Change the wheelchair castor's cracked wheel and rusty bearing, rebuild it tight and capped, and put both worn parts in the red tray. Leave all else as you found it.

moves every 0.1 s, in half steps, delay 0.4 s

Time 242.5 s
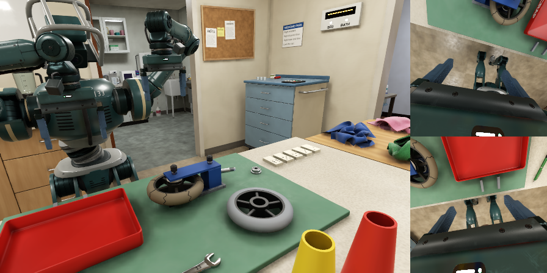C518 R418543386500600500415500447110e345499370 L467524435499600499415499447110e481479509

hold
R500494500 L500494500
R500480500e500482500 L500480500e500482500
R500464500e500464500 L500464500e500464500
R500452500e500454500 L500452500e500454500
R500452500e500454500 L500452500e497454500
R500456500e500456500 L500456500e500456500
R500468500e499462499 L500468500e503460500
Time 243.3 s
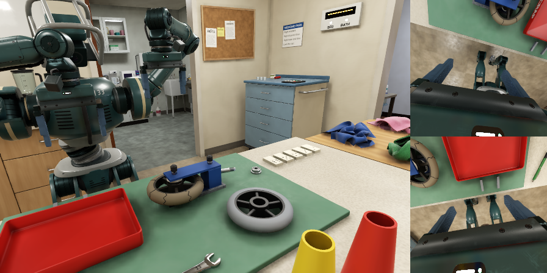C518 R418538386500600500415500447110e345495371 L467520435499600499415499447110e481475509

R500486500
hold
hold
hold
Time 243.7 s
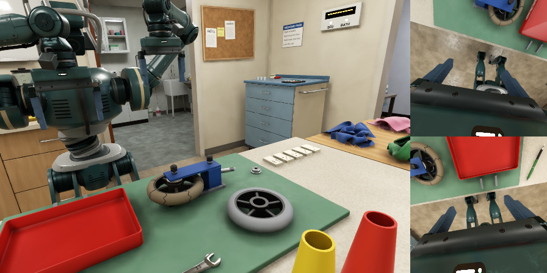C518 R418529386500600500415500447110e345486371 L467511435499600499415499447110e481466509

hold
hold
B501503500
B503508499
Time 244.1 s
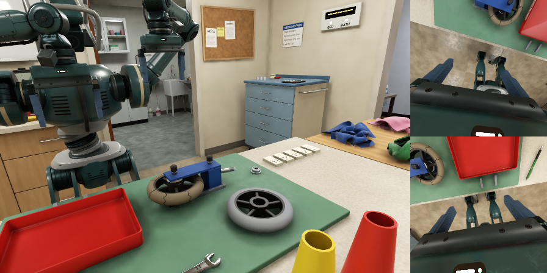C518 R418529386500600500415500447110e345485370 L467511435499600499415499447110e481465509

B505513498
B506518498
L500500500 B508523497
B509528497
B511531496
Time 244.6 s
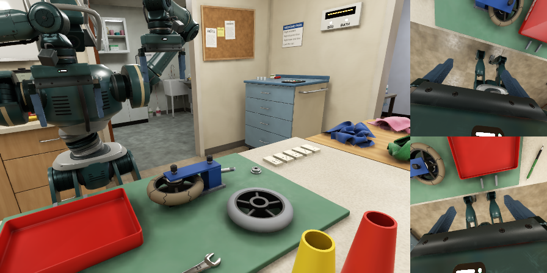C518 R420529386501600500415501447110e347485371 L469510436500600499415499448110e484465509

B512533496
B513536496
B513537496
B513537495
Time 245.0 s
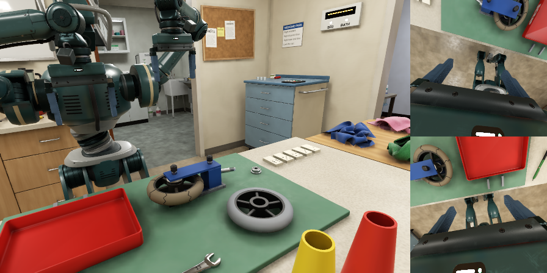C518 R430529388500600500415500448110e358485374 L479510437499600499414499448110e496465511

B512537495
B512536496
B512533496
B511530496
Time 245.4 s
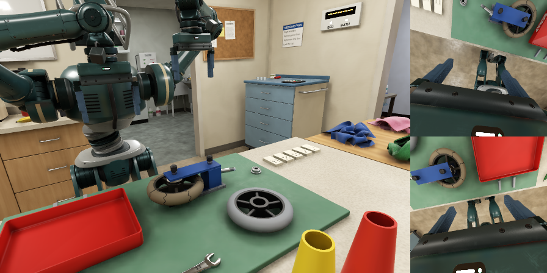C518 R445529391500600500414500449110e373485378 L494511439499600499414499449110e512465512

B509526497
B507522498
B506517498
B504512498
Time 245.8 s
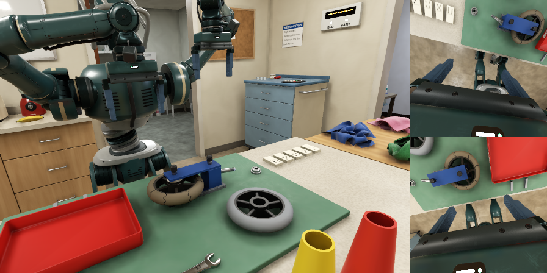C518 R459529394500600500413500450110e386485381 L509511441499600499413499450110e528465514

B503507499
hold
hold
hold
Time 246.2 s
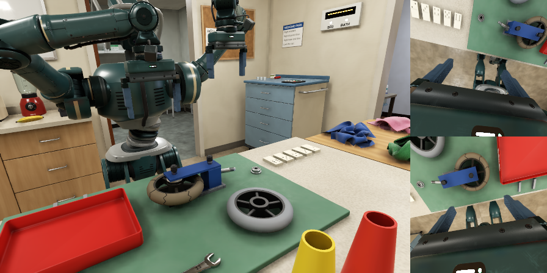C518 R467529395500600500413500451110e394485383 L518511442499600499413499451110e536465515

hold
L504500502500498500500
L511496503497494500500
L520494506496488501500
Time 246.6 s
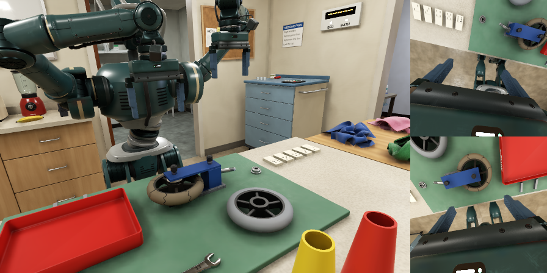C518 R468529395500600500413500451110e394485383 L519510442499600499413499451110e536465515

L528492512494482503500e501504527
L535492517494476503500e497504535
L540488520491472503500e499510540
L546488523490468504500e501516545
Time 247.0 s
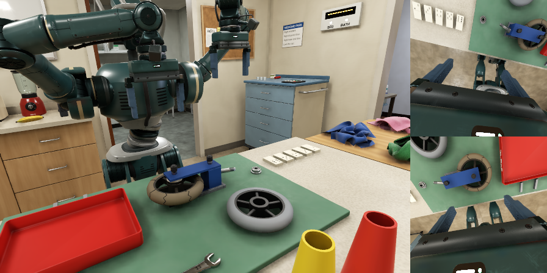C518 R468529395500600500413500451110e394485383 L520510443499600498414498449110e537466517

L553490527489466505500e503520550
L557494532487462509500e504524554
L558496536487460512500e504530557
L561500539487458515500e504538557
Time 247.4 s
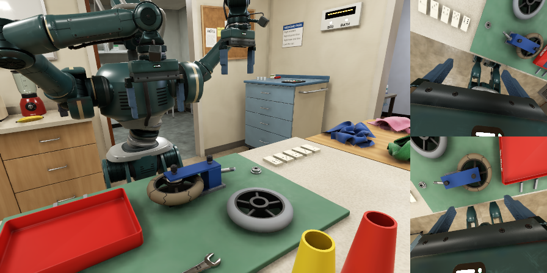C518 R468529395500600500413500451110e394486383 L528508446498600492425493434110e537468525

L560506540487456515500e505544555
L557514540487456518500e508550553
L554520537487456524500e510558548
L551528531486458526500e513564540
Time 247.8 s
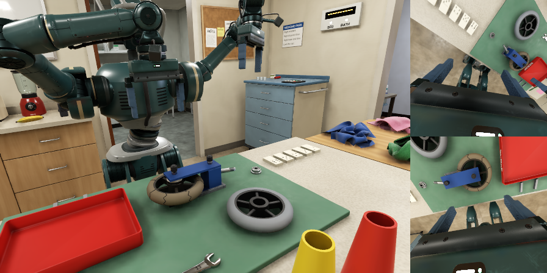C518 R468529395500600500413500451110e394485383 L540507454493598482447481417110e538475537

L545536524488460528500e515566533
L538542517491464531500e518570525
L531548507492468532500e519568512
L523552495495470532500e521570502
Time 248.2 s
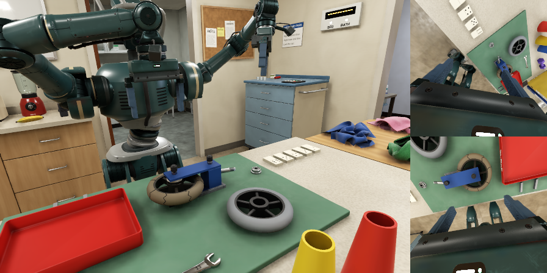C518 R468529395500600500413500451110e394486383 L552510462486594468481466408110e540487547

L515554483498474532500e524572494
L505552473500480533500e528564480
L497550462502484531500e529556470
L490548454505486528500e529552464
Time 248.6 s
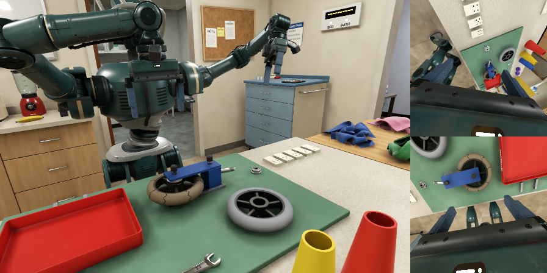C518 R468529395500600500413500451110e394486383 L560520465475587457513459410110e544502551

L483540447506490524500
L478536444511492520500e527538450
Re499496501 L472532441512494519500e526526446
L471526442514496515500e523516446
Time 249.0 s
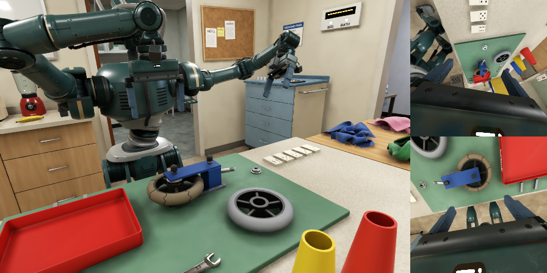C518 R468529395500600500413500451110e394485383 L560531458461579452535465413110e550515545

Re499498501 L468518440514496512500e520506440
Re499498501 L468516442515498508500e519496441
L472512452514498503500e514492448
Re501504499 L473508457514498500500e510486452
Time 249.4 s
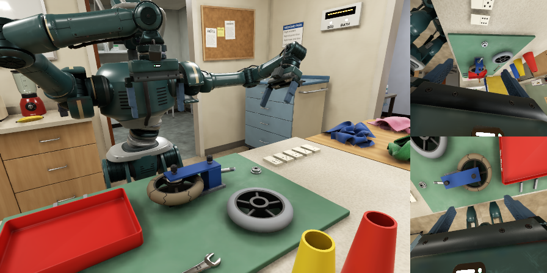C518 R468529395500600500413500451110e394485383 L556538446452576456544477413110e555521535

L476506462514498498500e507482455
L480502467513496496500e506482459
L482502473511496495500e502476468
L487502477510496493500e502478470
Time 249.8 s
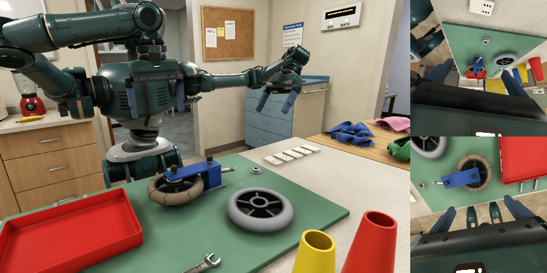C518 R468529395500600500413500451110e394485383 L549541435449578464546490412110e558520523

L491500481509498495500e501482477
L491500484507498496500e501484477
L495498489507498496500e499484484
L496498493504498496500
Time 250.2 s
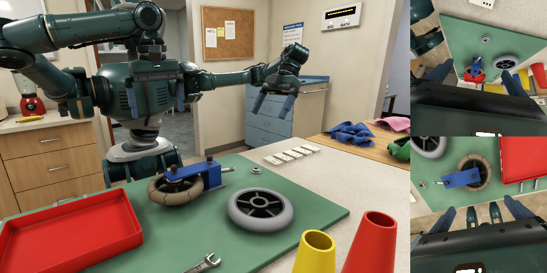C518 R468529395500600500413500451110e394485383 L545542428453583471548497412110e559515515

L499500496
hold
hold
hold
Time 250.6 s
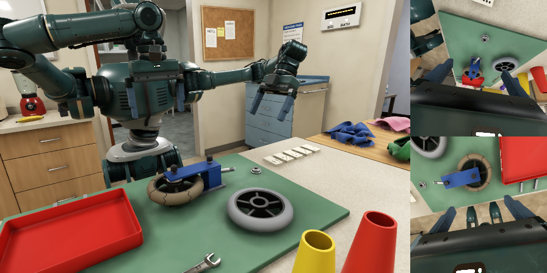C518 R468529395500600500413500451110e394485383 L544541425456586475550500413110e559512511

R518512502500500500460 L478512488497500506460
R537526504500500500460 L454524474493500512460
R558542506500500500460 L433538461491500520460
R569550506500500500460 L421544454488500522460
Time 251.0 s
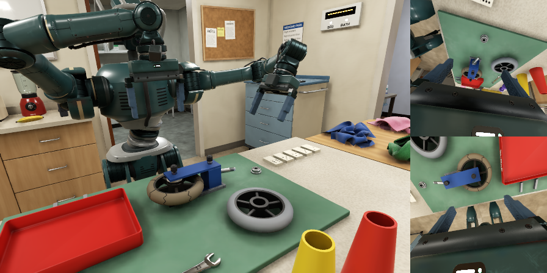C518 R468529395500600500413500451110e394485383 L543541424457587475550500413110e559512511

R576554508500500500460 L413548448485500525460
R578554507500500500460 L413548448485498525460
R575558509500500500460 L414550449486498526460e500528467
R568558508499500499468 L421552454487500524460
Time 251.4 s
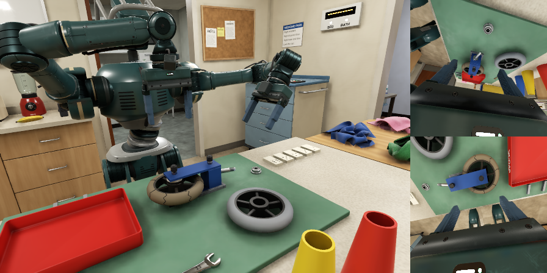C518 R479537396500600500413500451082e405489384 L531549417447579470550500413083e560516508

R548554504 L442552464487500521460
R527546502 L464548479490500515460
R510528502 L483528491494500508462
R503510500 L494510497
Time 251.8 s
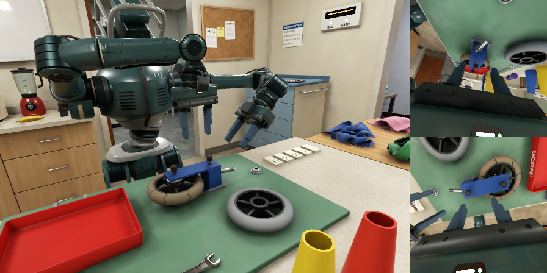C518 R495549398500600500413500451046e420496388 L513560406434565462550501413047e560522502

hold
hold
hold
hold
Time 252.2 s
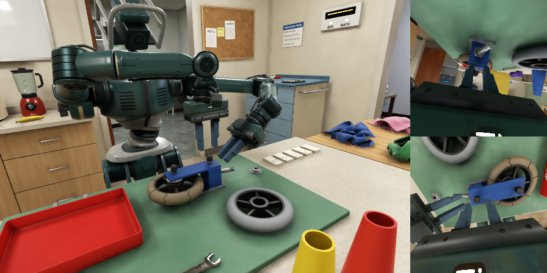C518 R498555399500600500413500451032e423499389 L508566403429558459550500413007e559527500

R503518503 L501520499
R505536506501500501500 L506538497500502500500
R505542506 L506536497
R503534500 L501520499
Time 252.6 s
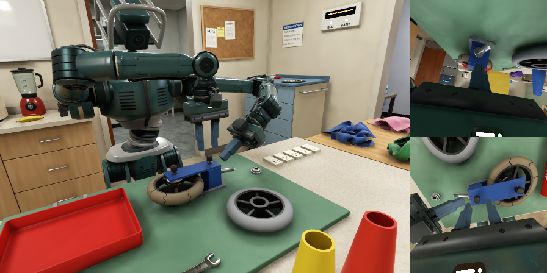C518 R498555399500600500413500451032e423499389 L508566403429558459550500413000e559527500

R500524500 L499510501
R500514500 L500510500
hold
L500510500
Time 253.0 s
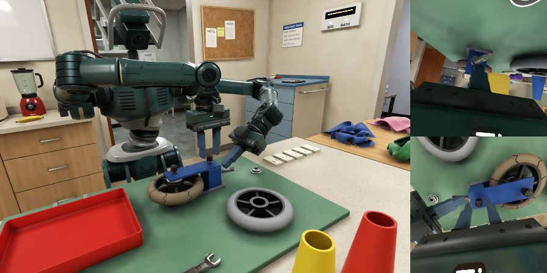C518 R499563399500600500413500451032e425503389 L509572402429558460549500413000e559530499

R499500499500500500468
hold
hold
hold
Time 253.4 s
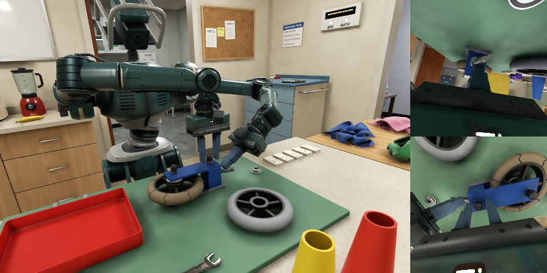C518 R499564399500600500413500451032e425504388 L509573402429557459549499413000e559530499

hold
hold
hold
hold
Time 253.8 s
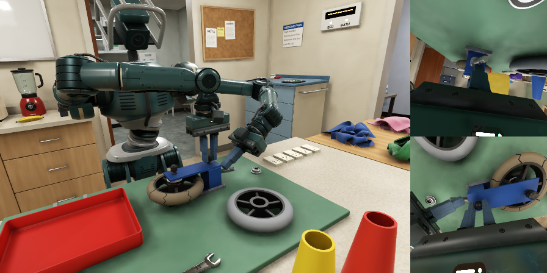C518 R499564399500600500413500451016e425504388 L509573402429557459549499413000e559531499

R501494499
R501488499
R501484499
R501478499e497484503
R500474500e497482503
R500480500e497484503
R500488500 L498508504503502500500
R500486500
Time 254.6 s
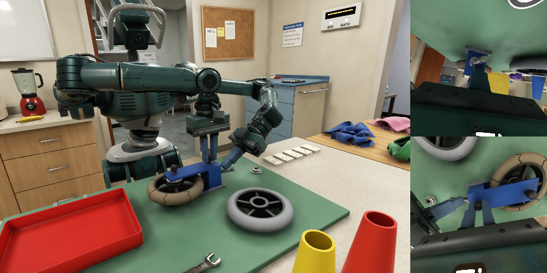C518 R499564399499600501413500451016e425503389 L509573402429557459549499413000e559531499

R500490500
hold
hold
R480502505
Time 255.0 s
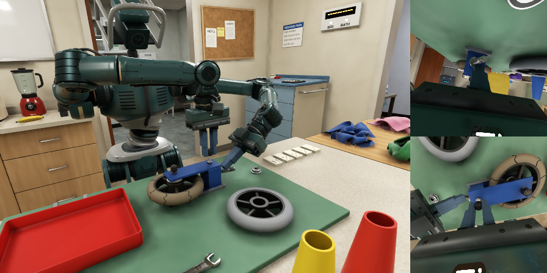C518 R499559399500600500413500451016e424500389 L509573402429557459549500413000e559530498

R456504511
R432510515
R414520520
R407526521
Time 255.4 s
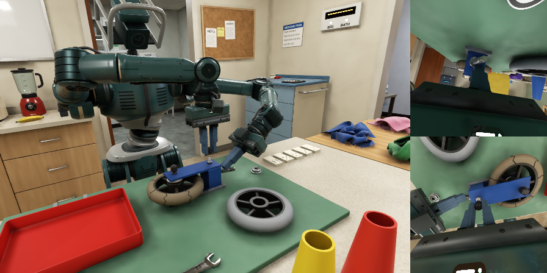C518 R499558399500600500413500451016e423500388 L509573402428557459549500413000e559530498

R406530522
R410542521
R422556519
R444568514e465522486
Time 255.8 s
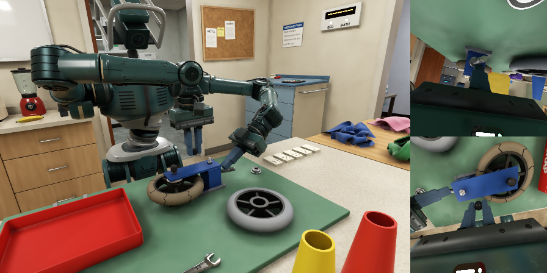C518 R483561403500600500413500451016e409499382 L509573402428557459549500413000e559530498

R470570509500498500500e486526491
R487560504e500528494
R497544500e506520497
R500528500
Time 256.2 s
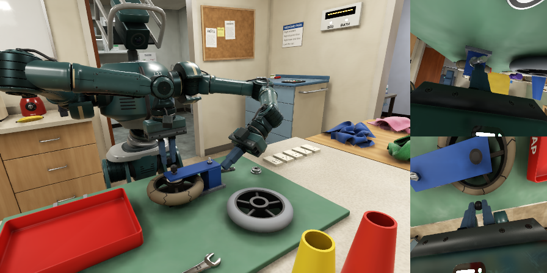C518 R466571407500600500413500451016e397502377 L509573402428557459549500413000e559530498

R501516501500500500511
R501506501
R501502499
hold
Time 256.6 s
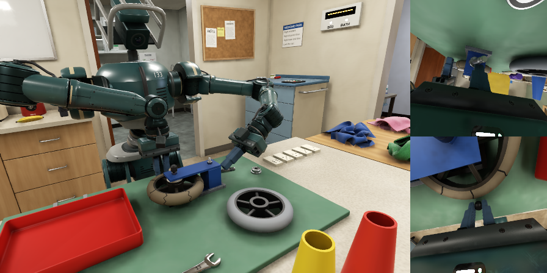C518 R463583407500600500413500450016e398507376 L509573402428557459549500413000e559531498

hold
hold
R500476500 L500486506
R502448496500500500505 L498460504
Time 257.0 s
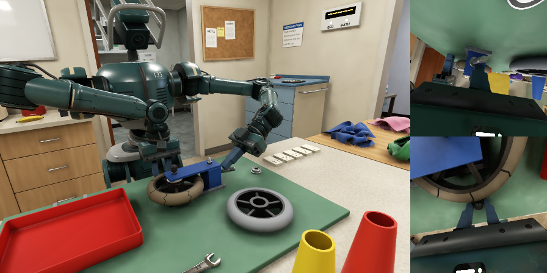C518 R463584407500600500413500450027e398507376 L509573402428557459549500413000e559531498

R509424486 L493428496
R515414472 L479420489
R526414454 L450446476e497472465
R533422442 L423480462
R537432435 L418500459
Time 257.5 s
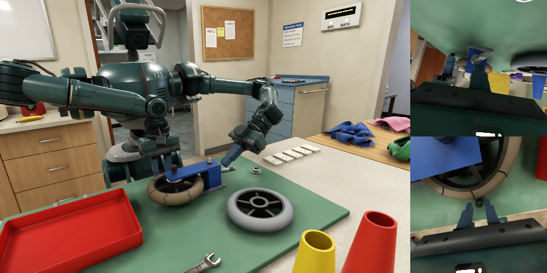C518 R463577407500600500413500450032e396503377 L508567402429557460549500413000e559528499

R539442433e522480509 L429502462
R534468443 L446504471
R524498458 L462504480
R512510478 L479502489
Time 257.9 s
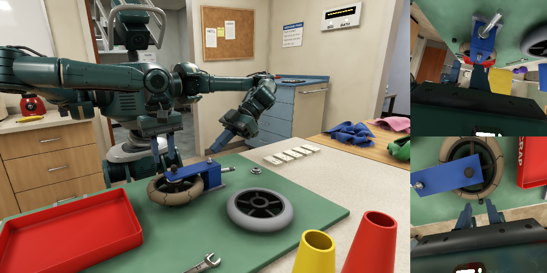C518 R469560397500600500413500450032e396497379 L496558396429558460549500413000e557524489

R504504493
hold
hold
hold
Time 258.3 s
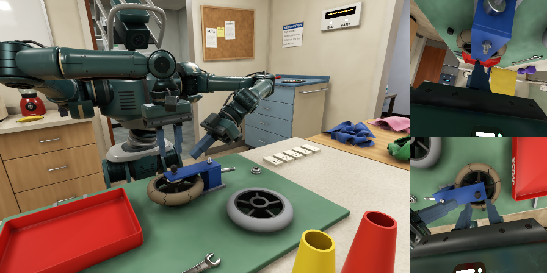C518 R476554386500600501413500450032e400497379 L486559391429558460549500413000e555523482

hold
R500520500 L500522500
R501540499 L500542500
R501546499 L500540500
R500536500 L500522500
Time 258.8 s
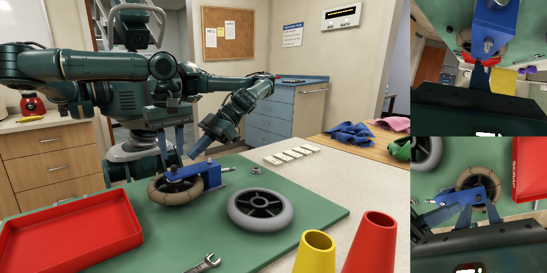C518 R476555386500600500413500450032e400497379 L486558391429558460549500413000e555523482

R499524501 L500514500
R500512500 L500514500
hold
hold
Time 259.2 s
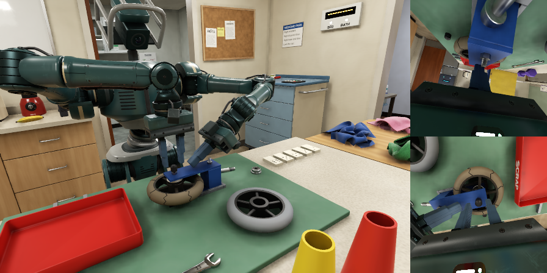C518 R476562386500600500413500450032e401501378 L486565391429558460549500413000e555527482

R500502500500500500468
L500516503
hold
hold
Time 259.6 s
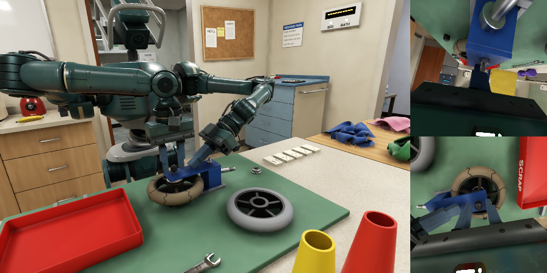C518 R476564386500600500413500450032e401502378 L486565390428557459549499413000e555527482

hold
hold
hold
hold
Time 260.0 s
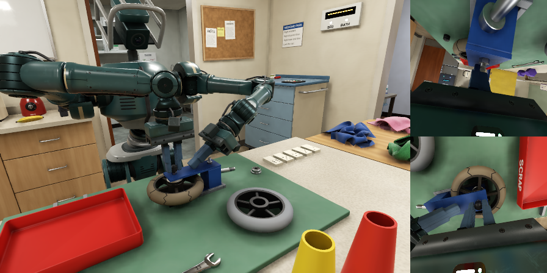C518 R476564386500600500413500450016e401502378 L486565390428556459549499413000e555527482

hold
R503500497
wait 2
R504494496
R504488496
R504484496
R503478497
R503474497
R503470497
R500482497
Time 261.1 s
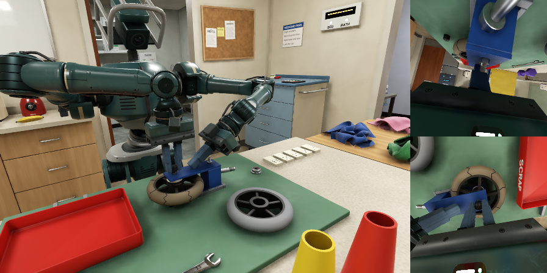C518 R476564386500600500413500450016e401502378 L486565390428556459549499413000e555527482

R500488497
R501490499
hold
hold
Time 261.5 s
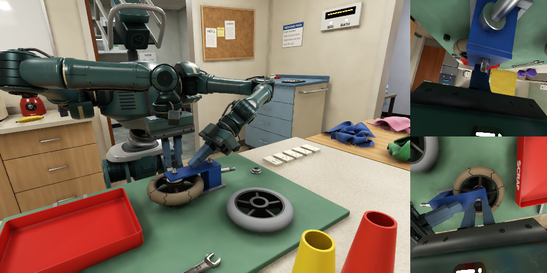C518 R476560386501600500413500450016e401500379 L486565390428556459549499413000e555527482

hold
R506504480501536501500 L500492503503502497500
R511508462501572501500e510494505 L505468506506506495500
R514516448500592500500 L528448518506518486500
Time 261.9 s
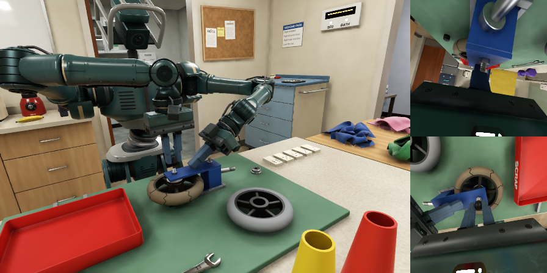C518 R476558386500600500413500450016e401499379 L486565390428556459549499413000e555527482

R516520444497600500500 L554446537509532478500
R516526444499604501500 L578458551511540471500
R516528444500604500500 L587472555511542471500e501460507
R516530444500604500500e525512506 L592478557508542471500e503462509
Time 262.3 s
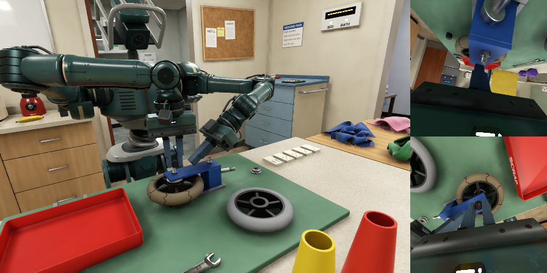C518 R478560379500600501400500490016e403499379 L488560392429561465544500410000e555524482

R516534447499604501500 L594480557504542469500e501466510
R514540454497602500500 L597480557501542469500
R511548459497604500500 L597482557501542469540
R508554471499604501500 L596480553498542469540
